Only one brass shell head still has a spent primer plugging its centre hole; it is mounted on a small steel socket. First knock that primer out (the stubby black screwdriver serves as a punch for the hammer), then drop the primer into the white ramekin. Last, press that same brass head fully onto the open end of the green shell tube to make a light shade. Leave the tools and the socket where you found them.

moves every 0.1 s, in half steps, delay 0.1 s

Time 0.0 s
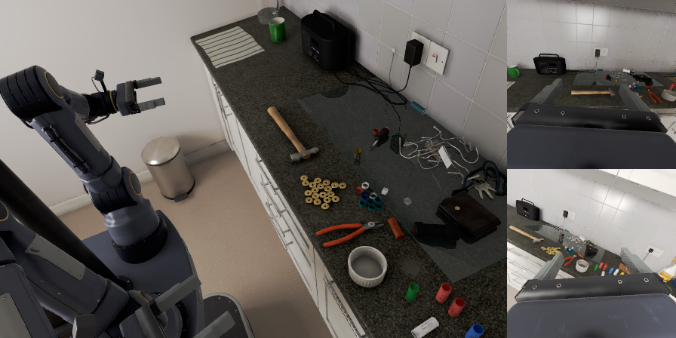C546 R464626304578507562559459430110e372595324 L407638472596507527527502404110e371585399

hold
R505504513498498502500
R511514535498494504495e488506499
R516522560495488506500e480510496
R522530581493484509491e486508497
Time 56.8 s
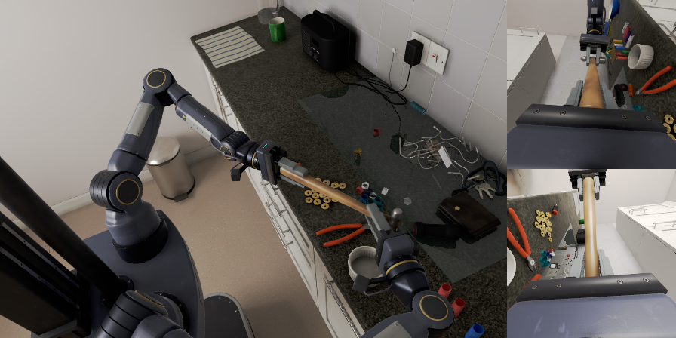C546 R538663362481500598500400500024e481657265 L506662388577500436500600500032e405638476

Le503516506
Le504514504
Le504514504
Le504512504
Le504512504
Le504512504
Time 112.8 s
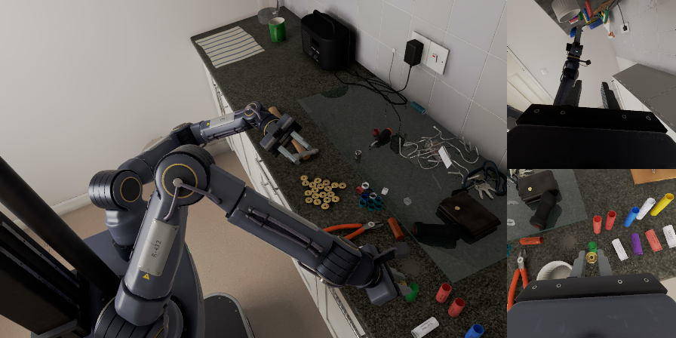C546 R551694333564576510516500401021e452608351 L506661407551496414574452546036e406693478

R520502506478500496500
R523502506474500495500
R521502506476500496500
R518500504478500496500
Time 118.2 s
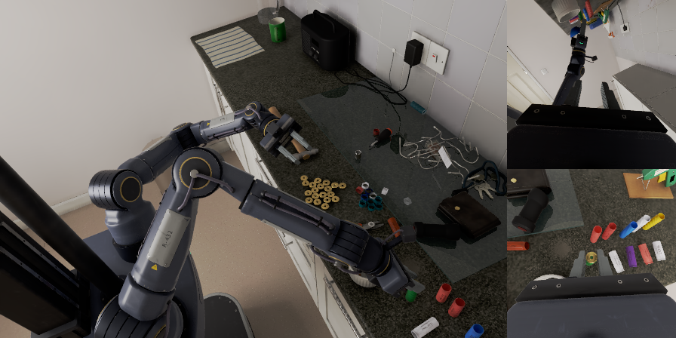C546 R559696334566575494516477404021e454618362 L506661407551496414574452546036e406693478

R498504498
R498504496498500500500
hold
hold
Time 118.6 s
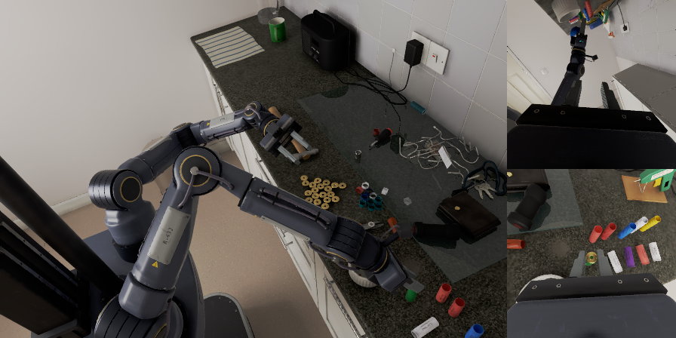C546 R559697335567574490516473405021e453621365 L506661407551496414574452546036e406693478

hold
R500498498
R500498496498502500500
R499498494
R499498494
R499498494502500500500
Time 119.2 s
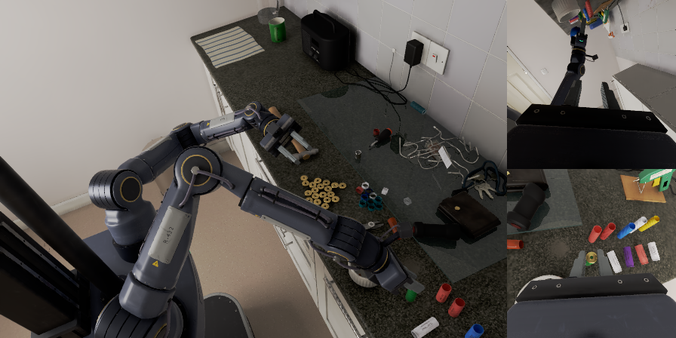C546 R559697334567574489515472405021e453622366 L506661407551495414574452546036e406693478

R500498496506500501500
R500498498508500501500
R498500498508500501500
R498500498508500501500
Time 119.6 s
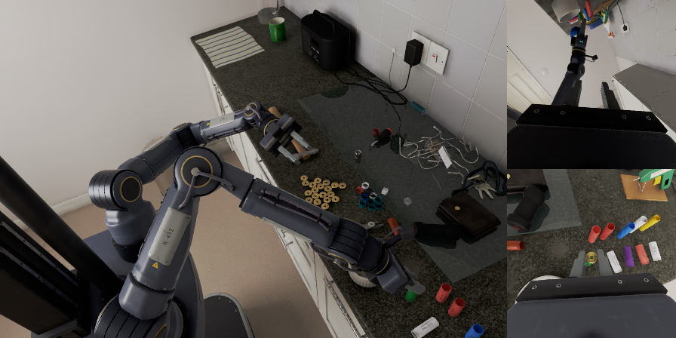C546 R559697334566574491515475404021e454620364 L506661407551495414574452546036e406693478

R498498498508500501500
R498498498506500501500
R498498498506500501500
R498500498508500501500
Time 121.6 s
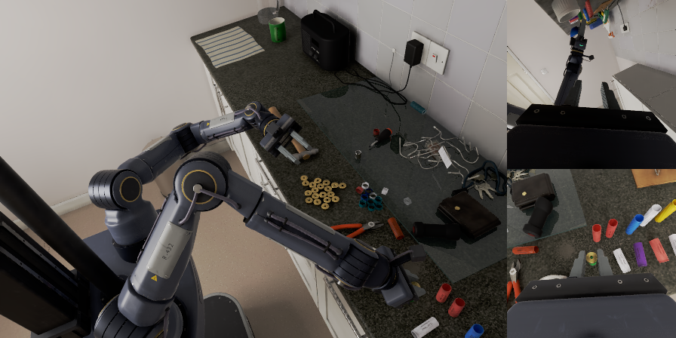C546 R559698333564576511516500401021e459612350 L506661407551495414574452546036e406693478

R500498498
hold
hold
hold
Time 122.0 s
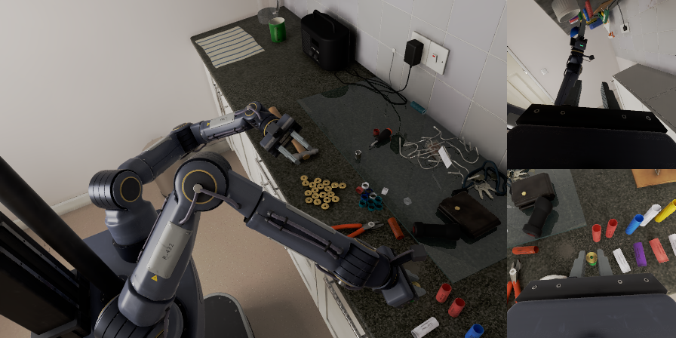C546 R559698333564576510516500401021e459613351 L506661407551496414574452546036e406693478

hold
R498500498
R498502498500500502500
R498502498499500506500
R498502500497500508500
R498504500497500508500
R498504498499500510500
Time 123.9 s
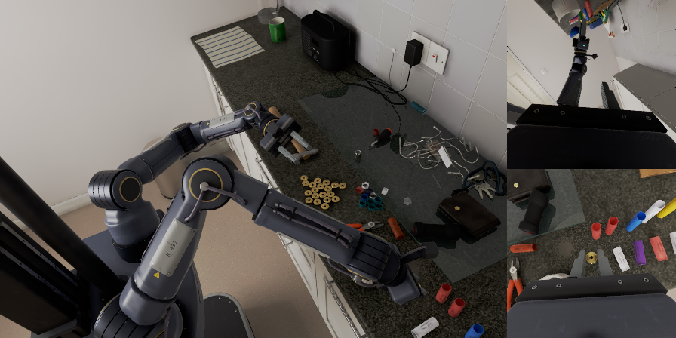C546 R560698333556583509516500401021e461616353 L506661407551495414574451546036e406693478

R498510498
R498514498
R498516498
R498500498500500500500
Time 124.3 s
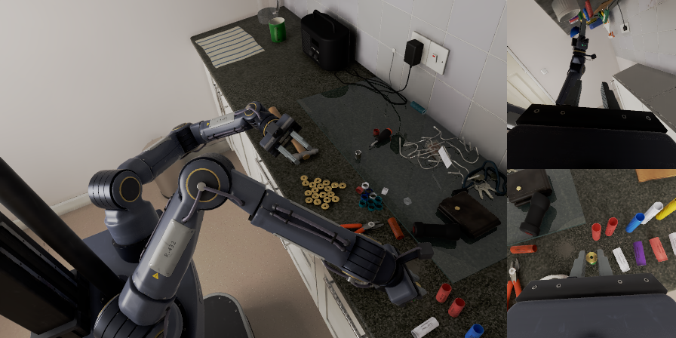C546 R560698333559581509516499401021e460615353 L506661407551495414574451546036e406693478

R498498498
hold
hold
hold
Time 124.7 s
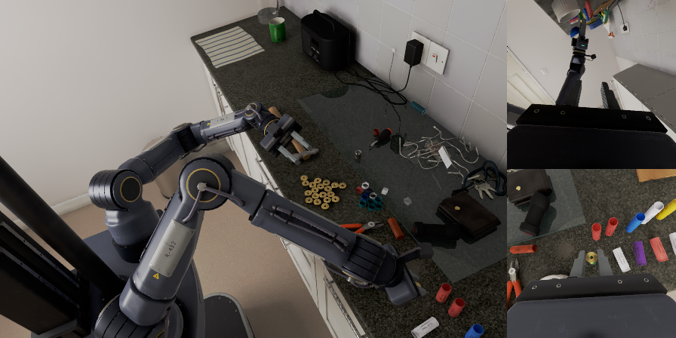C546 R560698333559581509516499401021e460615353 L506661407551496414574452546036e406693478

hold
R498498500500500502500
R496500500500500504500
R498502500499500506500
R498504500499498508500
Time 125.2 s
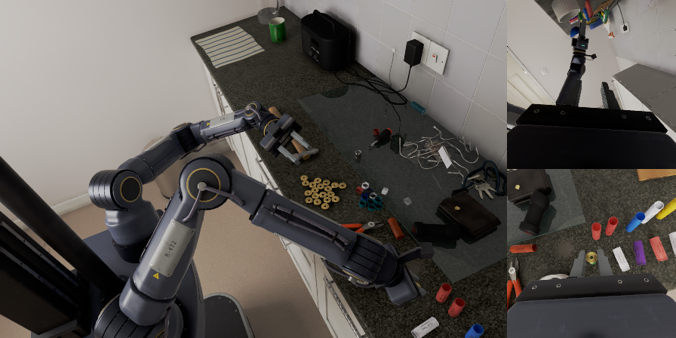C546 R559698333557581509516499401021e460615353 L506661407551496414574452546036e406693478

R498504500499498512500
R498504498499500514500
R498504498499500514500
R498506498499500512500
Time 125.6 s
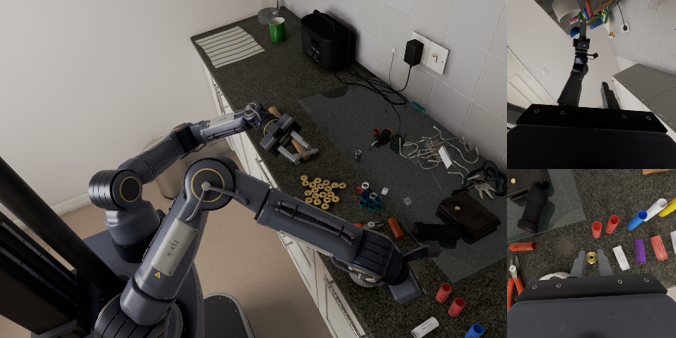C546 R559698333551586508516500401021e462618354 L506661407551496414574452546036e406693478

R498506498499500508500
hold
R496506498500500498500
R496508498500500496500
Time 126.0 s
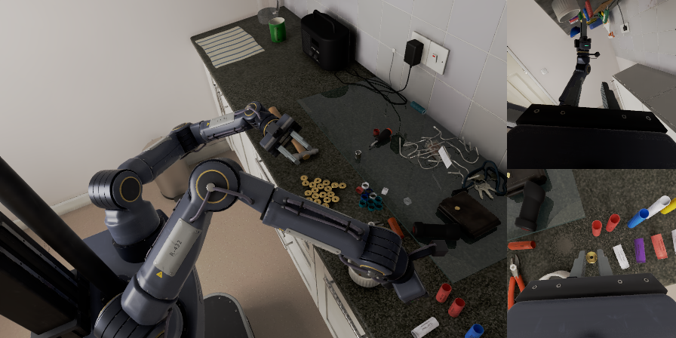C546 R559698333546588508516500401021e463620354 L506661407551495414574452546036e406693478

R498508500500500496500
R498510500
R498512500
R498516498
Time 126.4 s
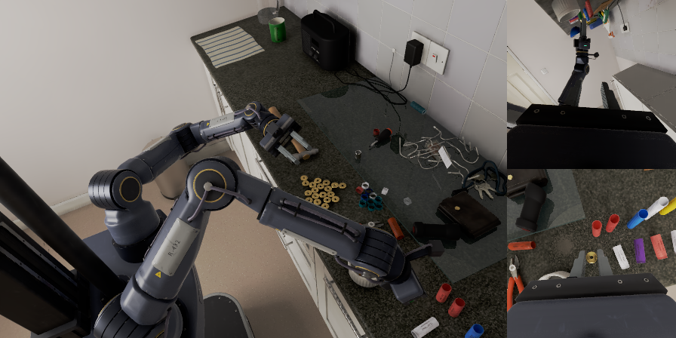C546 R559698333549587508516499401021e462619354 L506661407551495414574451546036e406693478

R498518498
R498498498
hold
hold
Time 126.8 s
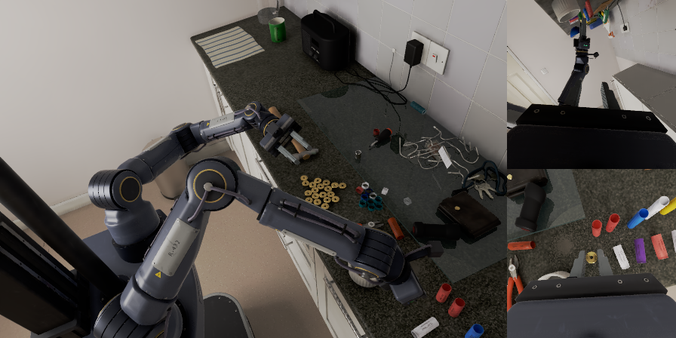C546 R559699333549587508516500401021e462619354 L506661407551495414574452546036e406693478

hold
R498498500500500498500
hold
R498498498500500500510
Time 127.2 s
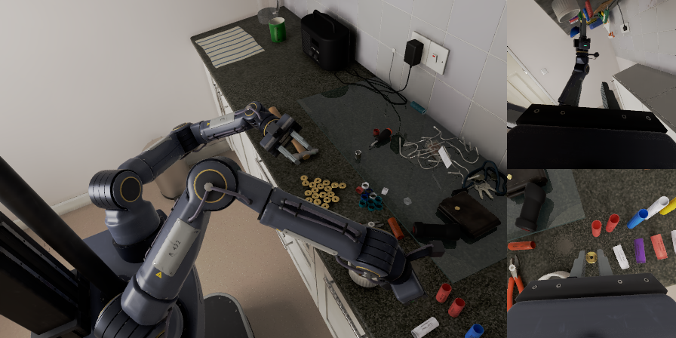C546 R559699333549587508516500401021e462619354 L506661407551496414574452546036e406693478

R498498498500500500507
hold
hold
hold
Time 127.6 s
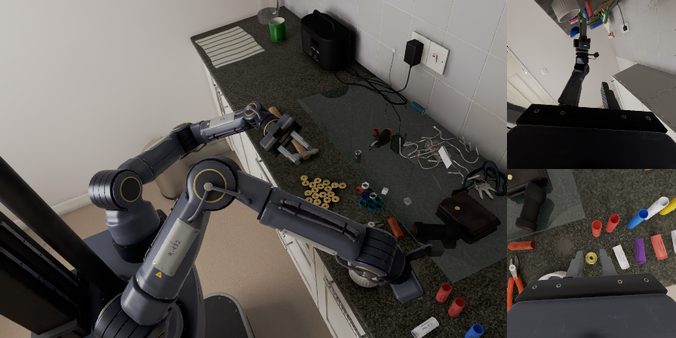C546 R559698333549587508516499401031e462618354 L506661407551496414574452546036e406693478

hold
R500494498
R502482500
R502476500
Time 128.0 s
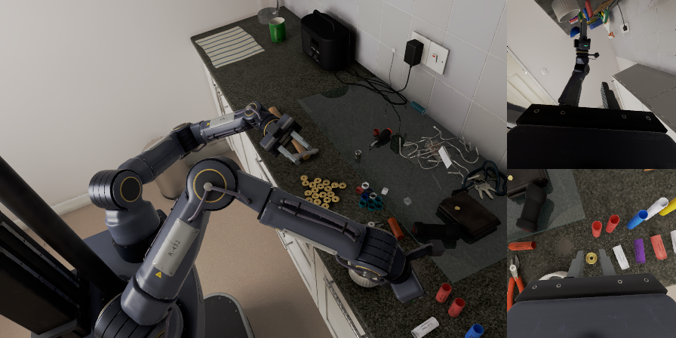C546 R560698333549587508516499401028e462618354 L506661407551496414574452546036e406693478

R500484500
hold
hold
R498500498500500500481
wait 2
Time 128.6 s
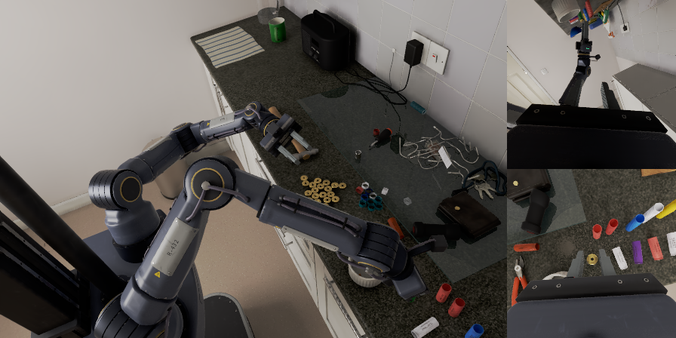C546 R560695333549587508516499401028e462618354 L506661407551496414574452546036e406693478

hold
hold
hold
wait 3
R498502498
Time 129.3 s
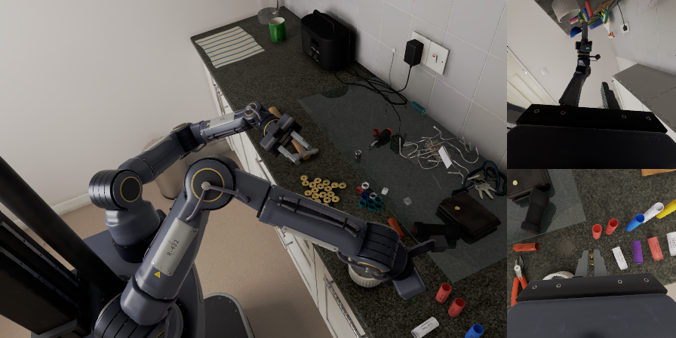C546 R560695333549587507516499401008e462618354 L506661407551496414574452546036e406693478

R498506498
R498508498
R498508500
R496512498
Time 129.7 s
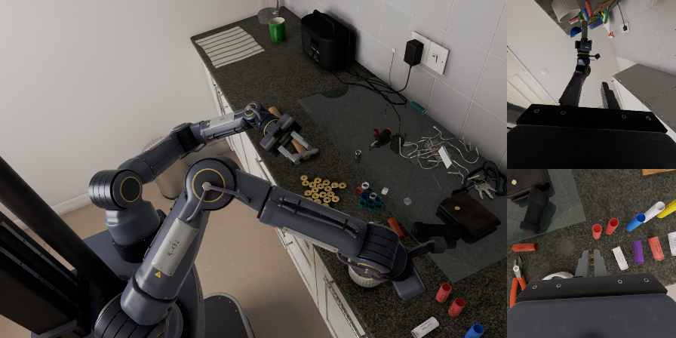C546 R560696333549587508516499401008e462618354 L506661407551495414574452546036e406693478

R496516498
R496520498
R496524498
R496526498
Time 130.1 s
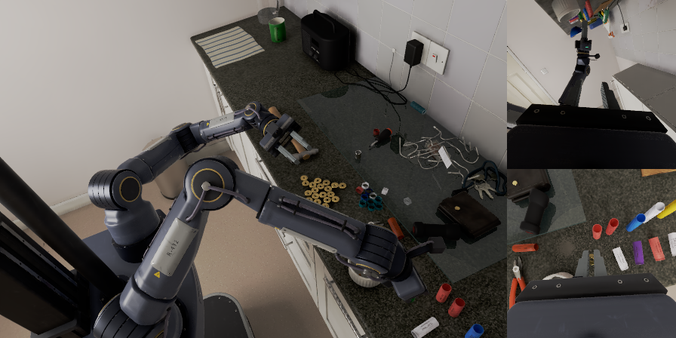C546 R560696334550586508516499401008e462618354 L506661407551495414574451546036e406693478

R496530498
R496536498
R494540497
R494544497
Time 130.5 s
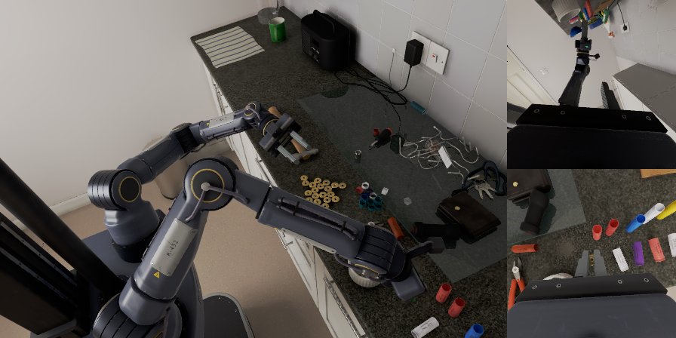C546 R560696334551585508516499401008e462618354 L506661407551495414574451546036e407693478

R502502496500500500500
hold
R500500496
hold
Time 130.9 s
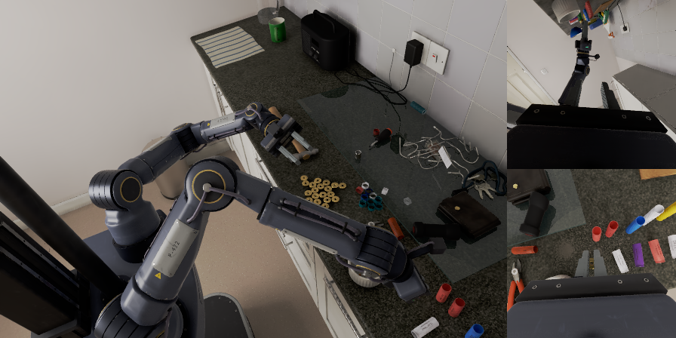C546 R561697333552585508516499401008e462618353 L507661407551496414574452546036e407693478

hold
hold
R498498500500500500503
R498490500500500500503
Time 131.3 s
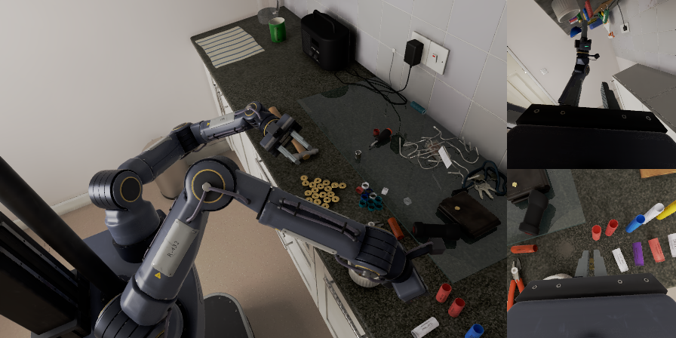C546 R561697333552585508516499401008e462617353 L506661407551496414574452546036e406693478

R498484498500498502503
R498488500497492506503
R496496500495488510497 L498500498
R494500497493482513500
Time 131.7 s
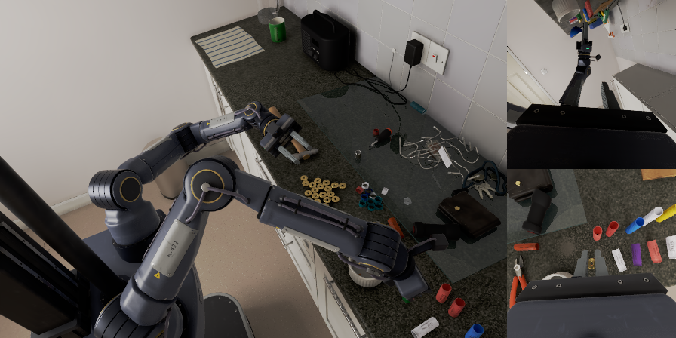C546 R561695334549587508520498402011e462617353 L506661407551496414574452546036e406693478

R492500497492478515496
R492500499492474517500
R492500499490472519500
R492500499490474519500
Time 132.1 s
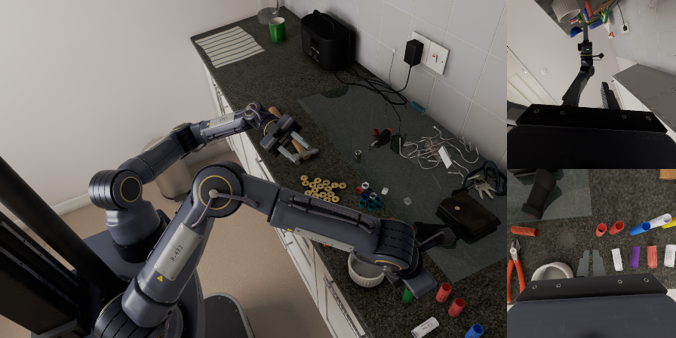C546 R559695333536593510537495407005e465618350 L506661407551496414574452546036e406693478

R492500499490474519500
R492498497490472519500
R492498497490472521500
R492500497490474521500
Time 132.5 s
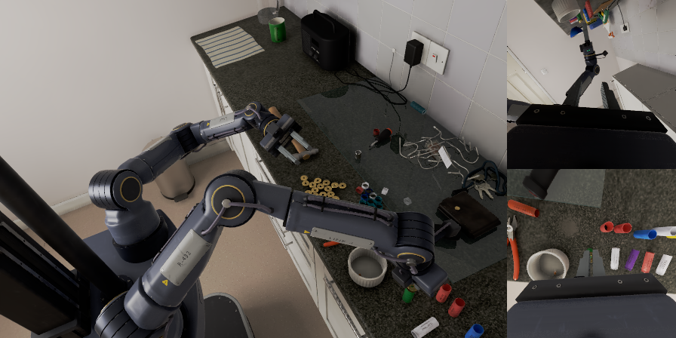C546 R558695333520598508556495417005e470622347 L506661407551496414574452546036e406693478

R492500497490474519500
R492498497490476517500
R492498497492478515500
R494498497495482512500
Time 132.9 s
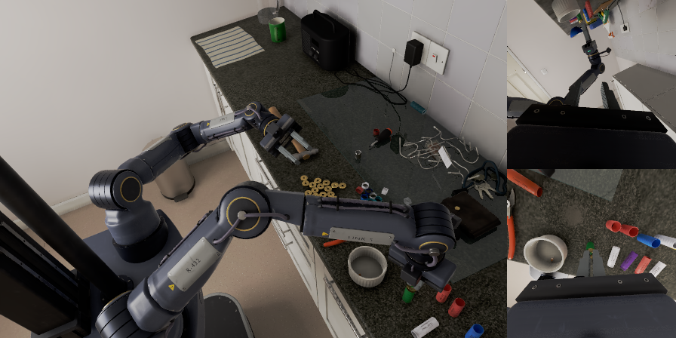C546 R557695333505600503571498430005e476627343 L506661407551496414574452546036e406693478

R496498498495490508500
R496498500498494504500
hold
hold
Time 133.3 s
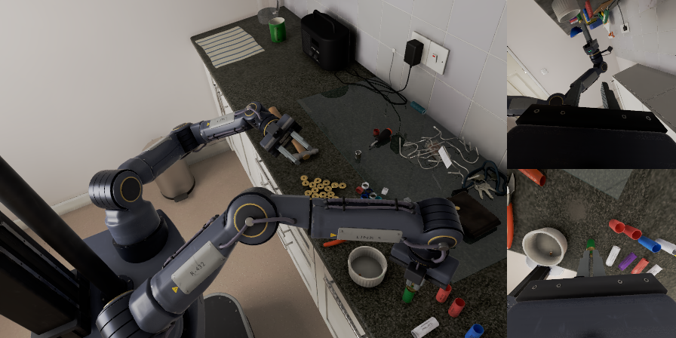C546 R556694333500600500576500435005e479630342 L506661407551496414574452546036e406693478

hold
R498500498500494500503
R498500498500486500506
R498500498500476500500e502506502
R496498498500470500511
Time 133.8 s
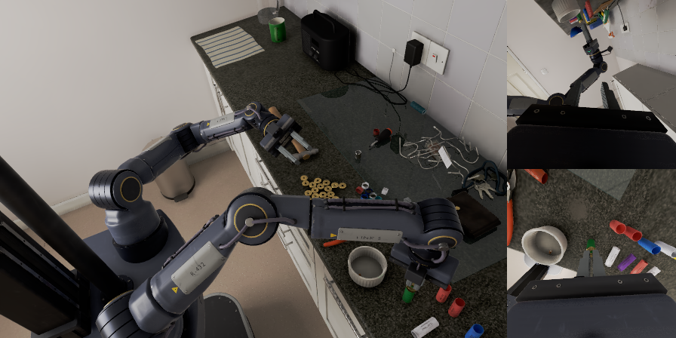C546 R556695333500600500579500439005e479630342 L506661407551496414574452546036e406693478

R496500500500468500500
R496500500500466500505
R496500498500466500500
R498498498500466498505
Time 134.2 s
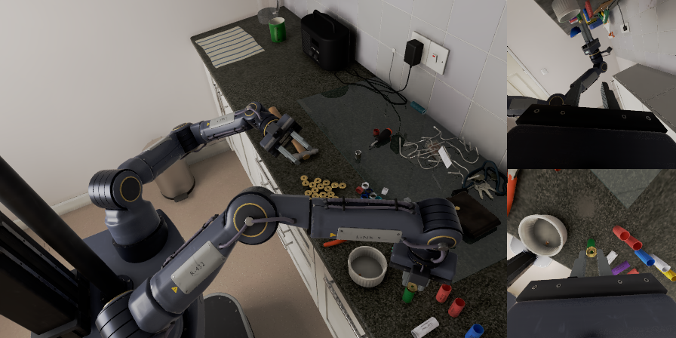C546 R556695333500600500592500460020e478629342 L506661407551496414574452546036e406693478

R498498498500466498500
R496500500500466500505
R496500498500464500500
R496498498500466500504
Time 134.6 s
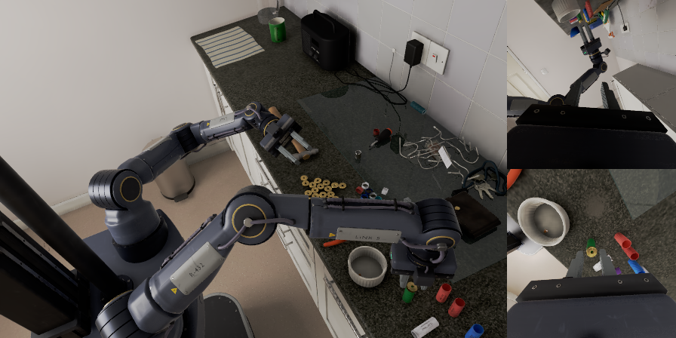C546 R556695333500600500599500485030e478628341 L506661407551496414574452546036e406693478

R496498498500470500500
R498500498500472500500
R498500498500478500500
R498500500500486500500
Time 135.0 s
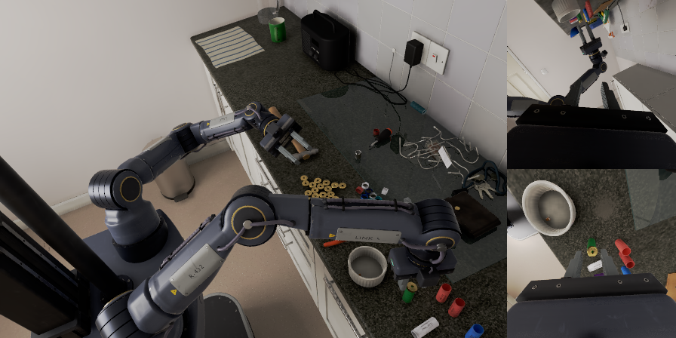C546 R556695333500600500600500509034e478627340 L506661407551496414574452546036e406693478

R498498500500492500500
hold
hold
hold
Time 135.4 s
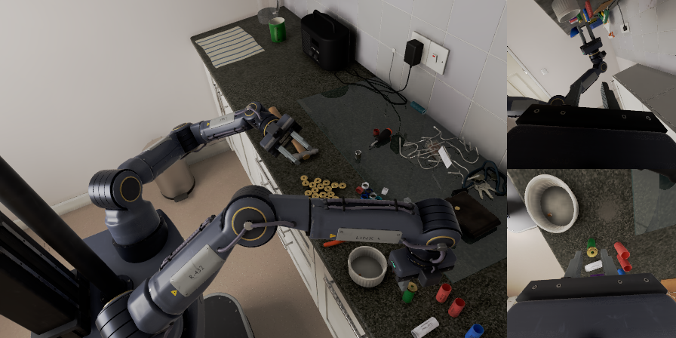C546 R556695333500600500599500516034e478627340 L506661407551496414574452546036e406693478

R498502498499500506500
R498504498499500512497
R500508496498500516500
R500508498498500518500
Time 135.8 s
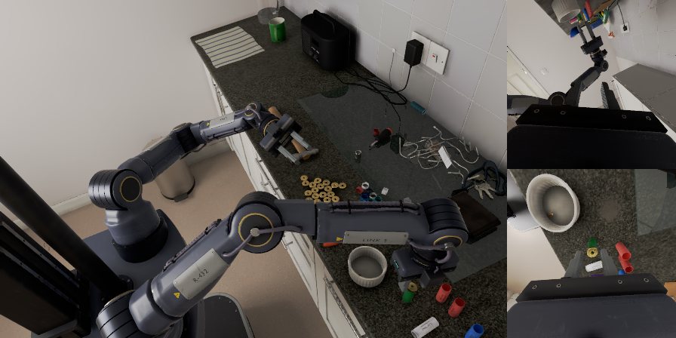C546 R556696333494600499599506516034e480630338 L506661407551496414574452546036e406693478

R498508498498500516500
R496506498499500512500
R496506498
R496508500500500502500
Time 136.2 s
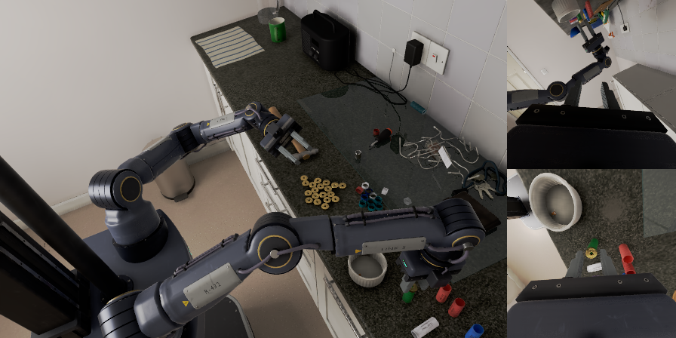C546 R556697332484599497597517516031e487639333 L506661407551496414574452546036e406693478

R496506500
R496506498
R496504498
hold
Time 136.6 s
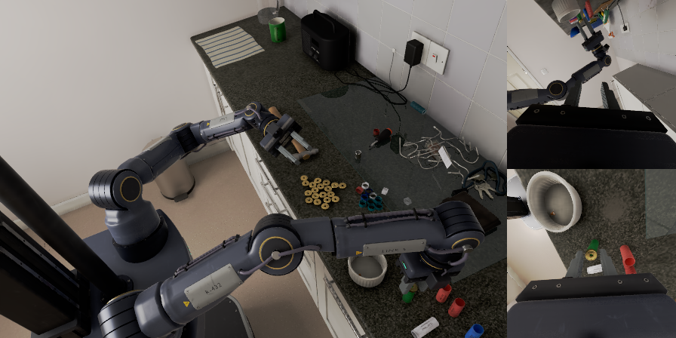C546 R556699332483599497597517516031e487641333 L506661407551496414574452546036e406693478

hold
R496498500500500500469
hold
hold
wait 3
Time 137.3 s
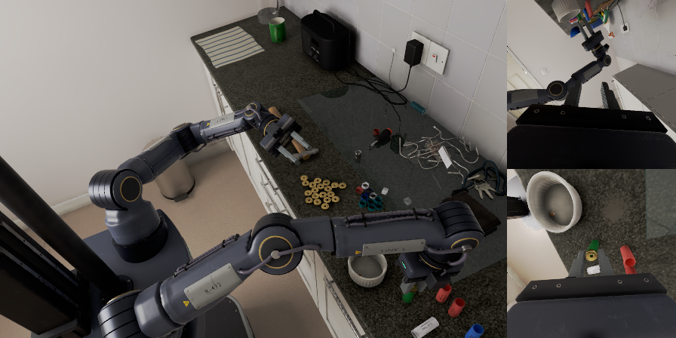C546 R556699332483599497597517516022e487640333 L506661407551496414574452546036e406693478

hold
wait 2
R496498498502500498500
R496498498502500496500
R498498500501500492500
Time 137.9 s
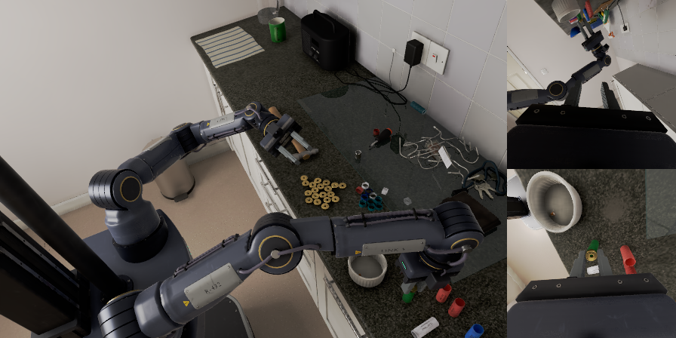C546 R556699332484599498597517516021e487640333 L506661407551496414574452546036e406693478

R498498500501500490500
R496496500501500490500e486482521
R496496498501500490500
R498498500501500490500
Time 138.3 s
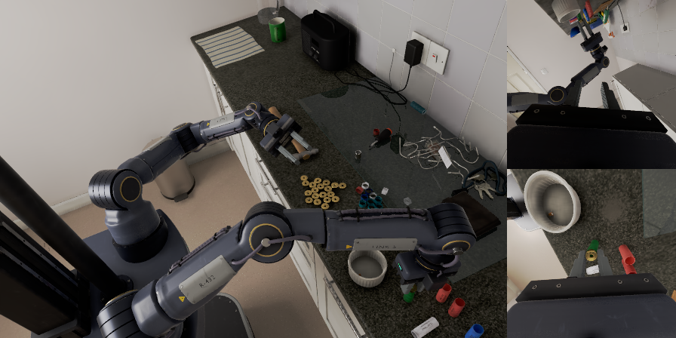C546 R556699332490599499598510516021e483635337 L506661407551496414574452546036e406693478

R498498498501500492500
R496498498501500492500
R496498498501500492500
R496498500501502492500
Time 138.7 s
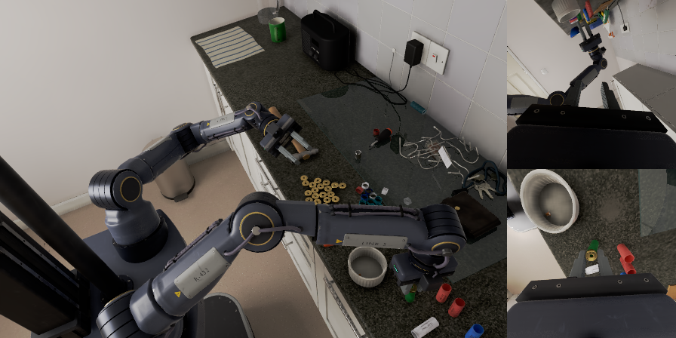C546 R556699332496600500599504516021e480630339 L506661407551496414574452546036e406693478

R498498500503500492500
R498498498503500492500
R498500498501500494500
R498500500501500494500
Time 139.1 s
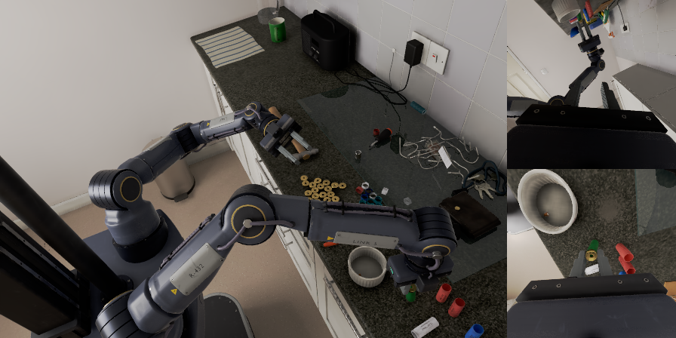C546 R555699332502600501599498516021e477627341 L506661407551496414574452546036e406693478

R498500500501500494500
R498500498501500494500
R498500498501500494500
R498500498500500496500
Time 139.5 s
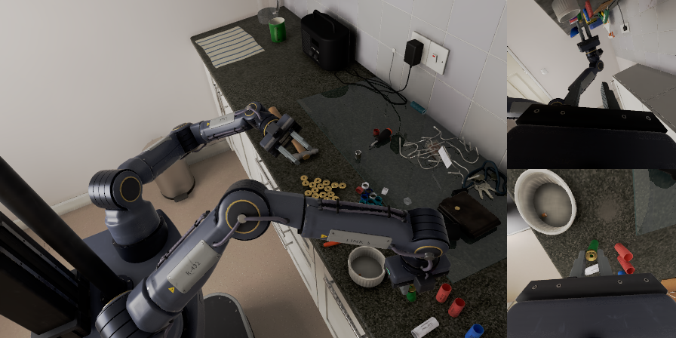C546 R555699332507600501599493516021e475625342 L506661407551496414574452546036e406693478

R500500500500500496500
hold
R498502498
hold
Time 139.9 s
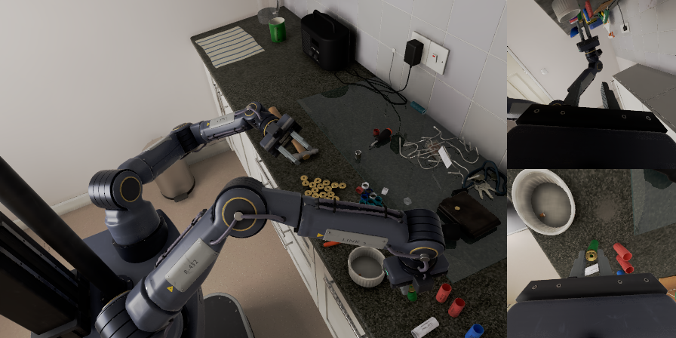C546 R556699332509600502598491516021e474624343 L506661407551496414574452546036e406693478

R498504498
hold
R498498498
hold
hold
R498500500
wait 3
R498502500
R498504500
hold
R500506498
